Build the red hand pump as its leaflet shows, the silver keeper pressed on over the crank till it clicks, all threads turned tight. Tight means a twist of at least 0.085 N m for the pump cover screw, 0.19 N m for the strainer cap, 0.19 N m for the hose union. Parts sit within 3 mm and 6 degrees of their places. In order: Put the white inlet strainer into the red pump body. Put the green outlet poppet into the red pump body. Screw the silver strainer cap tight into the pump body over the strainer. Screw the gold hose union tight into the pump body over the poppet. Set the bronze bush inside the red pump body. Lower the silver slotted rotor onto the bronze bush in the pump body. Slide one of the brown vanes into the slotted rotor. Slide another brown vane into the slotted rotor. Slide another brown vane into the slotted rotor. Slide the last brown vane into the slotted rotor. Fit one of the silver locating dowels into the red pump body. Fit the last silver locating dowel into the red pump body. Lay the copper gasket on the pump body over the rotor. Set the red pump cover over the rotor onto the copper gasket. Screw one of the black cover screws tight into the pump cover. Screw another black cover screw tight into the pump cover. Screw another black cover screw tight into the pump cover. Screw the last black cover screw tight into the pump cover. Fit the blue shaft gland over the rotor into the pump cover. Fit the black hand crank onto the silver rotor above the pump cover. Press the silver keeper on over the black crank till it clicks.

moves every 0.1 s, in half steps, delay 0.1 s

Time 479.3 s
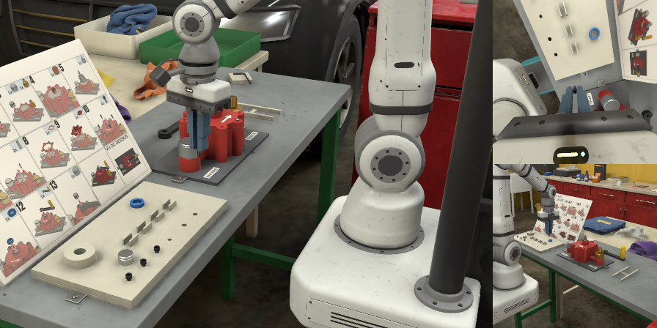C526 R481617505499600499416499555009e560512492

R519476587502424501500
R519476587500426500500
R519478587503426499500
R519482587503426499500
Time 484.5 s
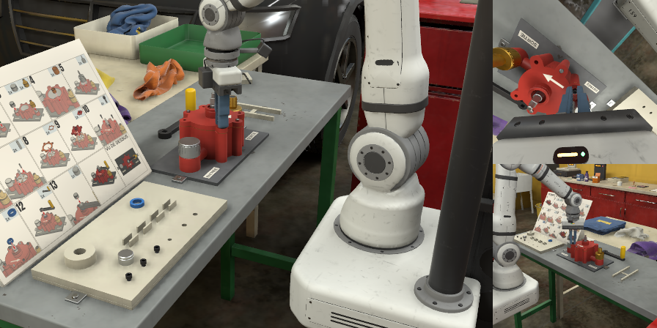C526 R489622543498600500523500403008e553513498

R501502498498612499500
R501502498498574499500
hold
R501502498500506500500
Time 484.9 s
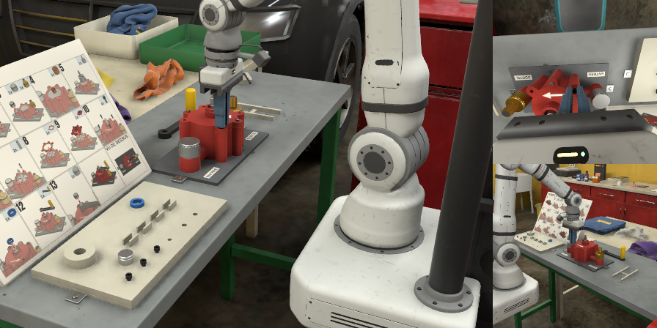C526 R489622543499600500462500408008e553513498

hold
hold
R500500500
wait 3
R500500500500454500510
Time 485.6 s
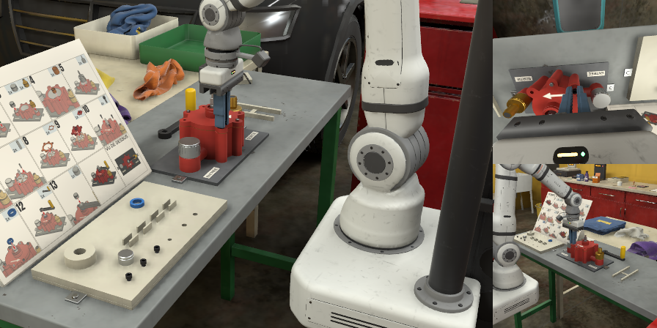C526 R489622543498600500461500408008e553513498

R501502498500408500508
R501502498500382500500
R500500500500380500500
R500498500500380500500
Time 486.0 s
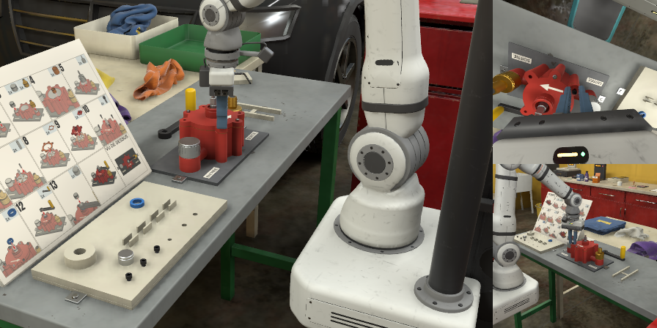C526 R489623542499600500510500401016e553513498

R500498500500380500500
R500500500502380501500
R500500500502380501500
R500498500500380500500
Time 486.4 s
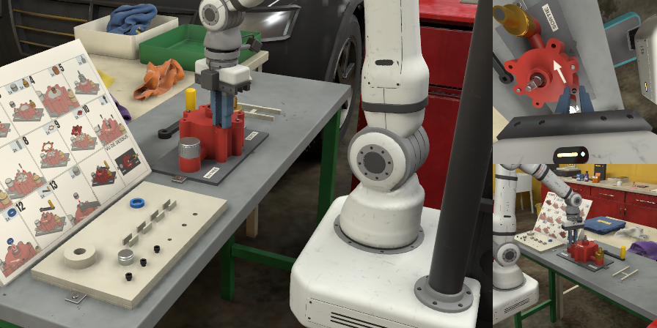C526 R489622542499600500581501441016e553513498

R500498500501380498500
R500500500500380500500
R500500500500380500500
R500498500500380500500
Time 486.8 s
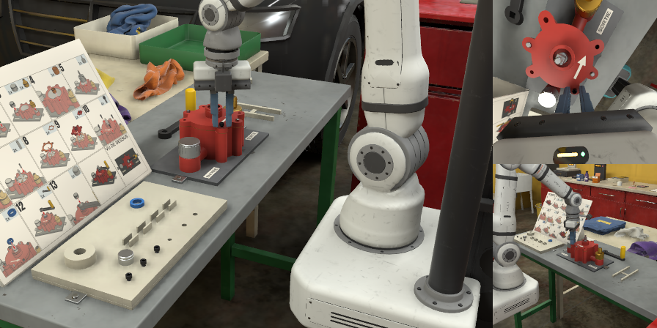C526 R489622542499600500598501521016e553513498

R500498500502380501500
R500500500500380500500
R500500500500380500500
R499500502500380500500
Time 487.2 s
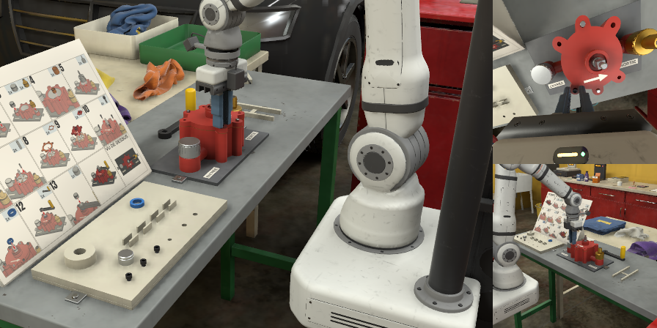C526 R489622542499600500550501587016e554513498

R500498500502380501500
R502498501502380501500
R500498500503380499500
R500500500501380498500
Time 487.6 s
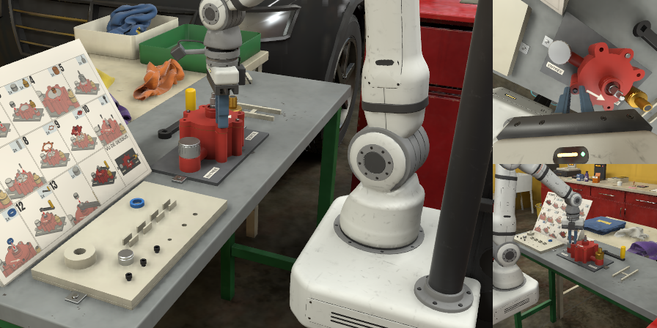C526 R489622542498600500469500595016e554513498

R500500500500380500500
R500500500500380500500
R500498500500380500500
R500498500500380500500
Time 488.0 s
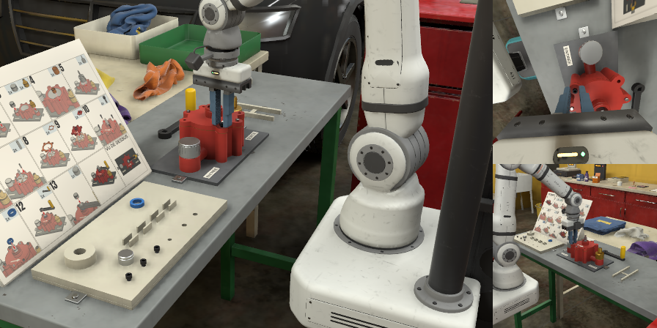C526 R489622543499600500409499541016e553513498

R500500500500380500500
R500500500502380501500
R501498498502386501500
R500498500500426500500
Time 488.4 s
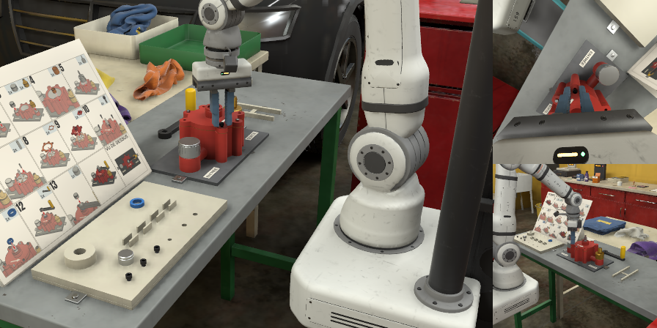C526 R489622543499600500408499460016e553513498

R500500500500470500500
hold
R500500500500500500500
hold
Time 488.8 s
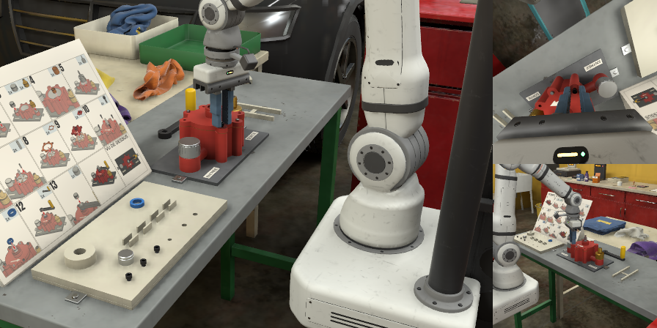C526 R489622542499600500427499432016e554513498

R500500500500500500484
R500500500500502500500
R500498500500526500500
R500500500500570500500
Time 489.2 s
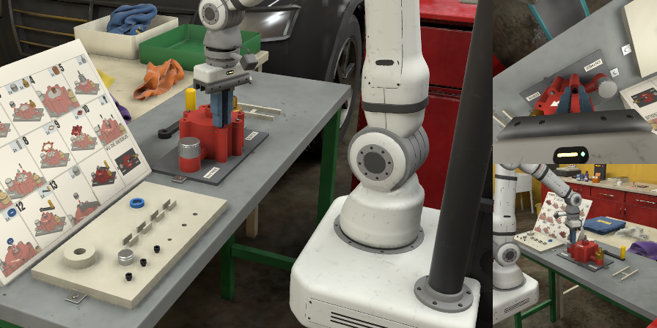C526 R489622542499600500426499432010e554513498

R500500500500604500500
R500500500500618500500
R500500500500620500500
R502500501499620502500
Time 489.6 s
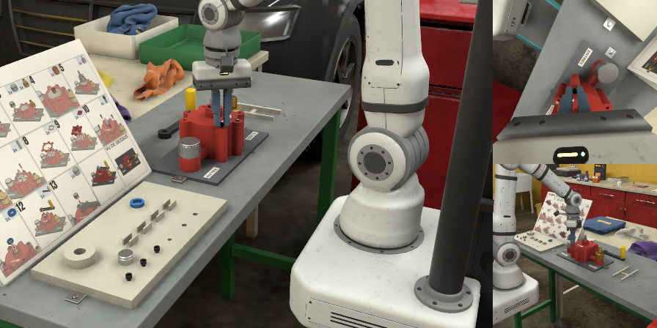C526 R489622542499600500401499487009e554513498

R502500501499620502500
R502500501500620500500
R502500501498620499500
R502500501498620499500
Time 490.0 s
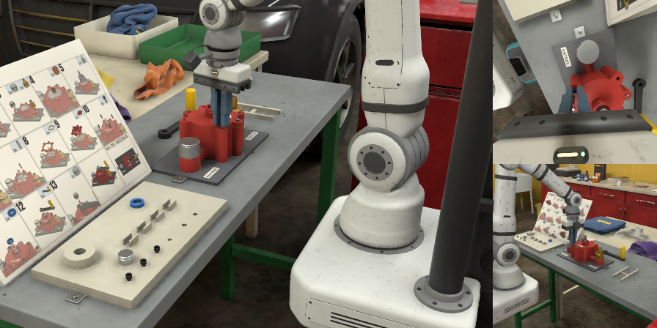C526 R489622542498600500424498565009e554513498

R503500499498620499500
R503500499499618497500
R503500499498620499500
R503500499498620499500
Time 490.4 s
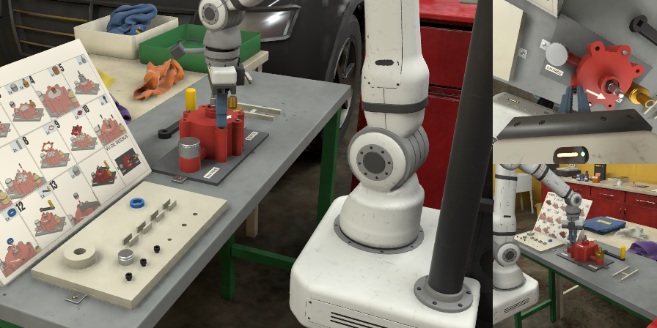C526 R489622543499600500497500600009e554513498

R503500499500620500500
R503500499500620500500
R503500499498620499500
R501500498498620499500
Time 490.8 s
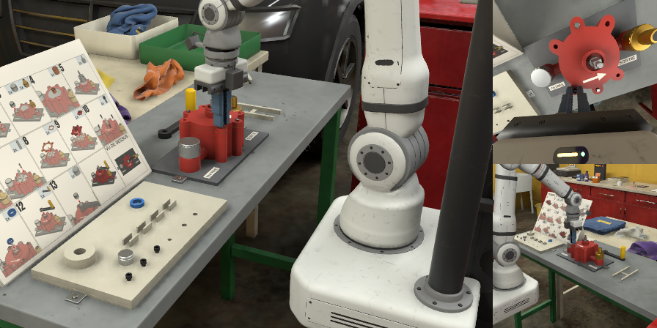C526 R489622543499600501572500569009e554513498

R501500498498620499500
R501500498500620500500
R501500498499620502500
R501500498499620502500
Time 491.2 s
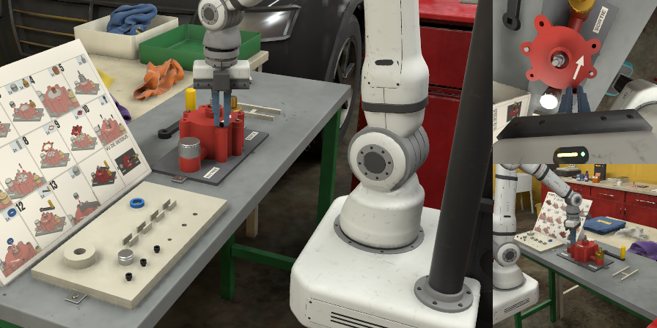C526 R489622543499600500600501493009e553513498

R501500498500620500500
R501500498500620500500
R501500498500620500500
R500500500499620502500
